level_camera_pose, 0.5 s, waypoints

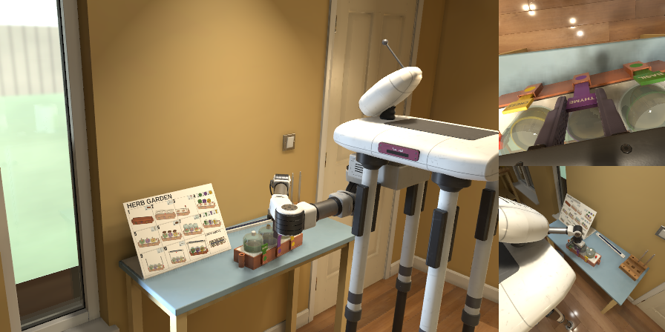R 145 786 1736, 0 100 0, -68 0 -74, 35. Base. Camera 900, 1 28 96, 100 -3 0
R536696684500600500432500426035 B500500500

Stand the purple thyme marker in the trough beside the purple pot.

R536703684500600500432500426025
